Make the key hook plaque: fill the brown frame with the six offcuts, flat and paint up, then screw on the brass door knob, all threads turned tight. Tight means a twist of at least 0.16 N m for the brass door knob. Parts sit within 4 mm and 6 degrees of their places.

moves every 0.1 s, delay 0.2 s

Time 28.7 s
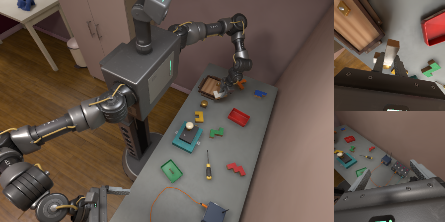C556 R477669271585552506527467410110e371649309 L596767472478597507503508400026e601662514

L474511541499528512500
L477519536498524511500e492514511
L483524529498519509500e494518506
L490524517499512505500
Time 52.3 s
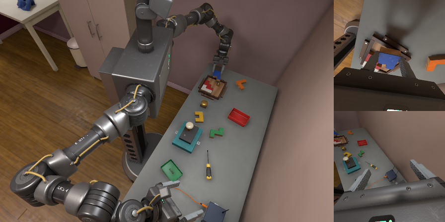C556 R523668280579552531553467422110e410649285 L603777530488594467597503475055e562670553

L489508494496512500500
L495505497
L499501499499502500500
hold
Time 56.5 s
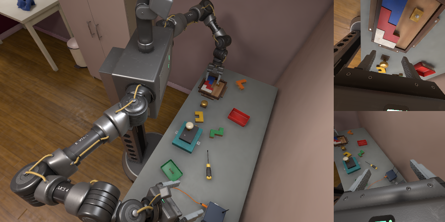C556 R523668280579552531553467422110e410649285 L586765488492595470595499469072e565665552

L482500449502493499500
L482502449501493500500
L481503450501493501500e528511458
L479504450501493501500e528510453
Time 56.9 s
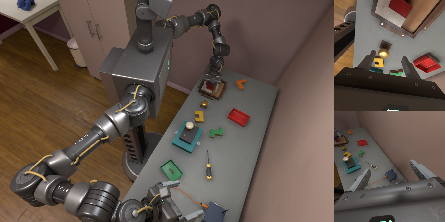C556 R523668280579552531553467422110e410649285 L579765466496596472598498479072e576669539

L479505451500494500500
L479506450500494501500
L480509452500493501500
L482515456500494500500
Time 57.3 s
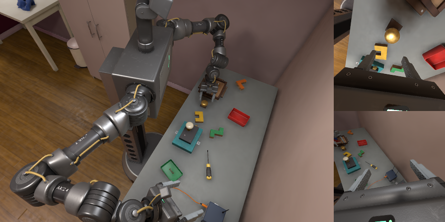C556 R523669280579552531553467422110e410649285 L571767448497596473599499487072e586675518

L485523464500495500500e506522455
L489529473500496500500e500525466
L494530484
L497525494
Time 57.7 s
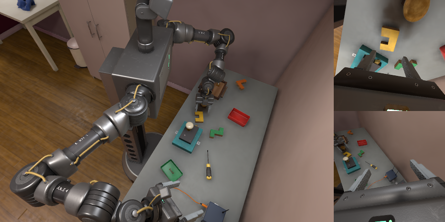C556 R523669280579552531553467422110e410649285 L564774430499596473600500496072e589684499

L499515499500500500500
L499506501
L500501500
hold
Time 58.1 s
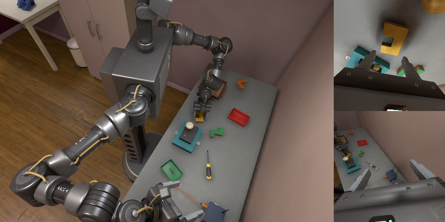C556 R523668280579552531553467422110e410649285 L563783427499596473600500497072e588690497

hold
L500507500
L500514501
L500516501
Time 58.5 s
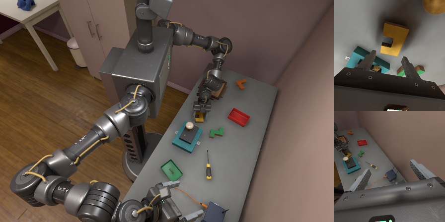C556 R523669280579552531553467422110e410649285 L563784427499596473600500497072e587691497

L500513501
L500508500
hold
hold
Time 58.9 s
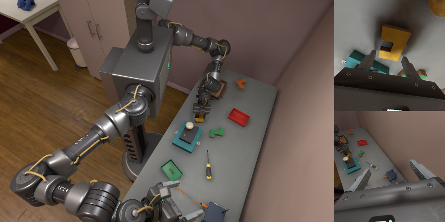C556 R523668280579552531553467422110e410649285 L563790427499596473600500497072e585695498

L500500500500500500471
hold
hold
hold
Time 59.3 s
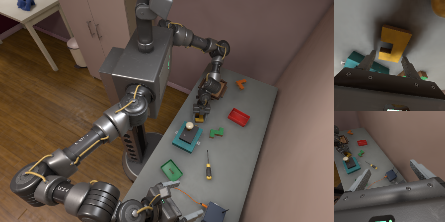C556 R523669280579552531553467422110e410649285 L563790427499596473600500497066e585695498

hold
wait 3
L500490500
L500479501
L502465504500498500500e510473501
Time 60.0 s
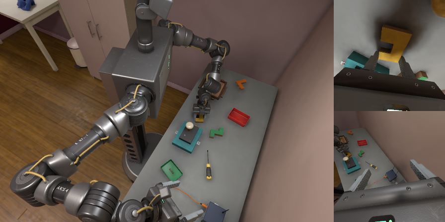C556 R523669280579552531553467422110e410649285 L563789427499596473600500497055e586694498

L505457508501496500500
L512457519502493500500
L519462530502489500500
L526475540503486500500
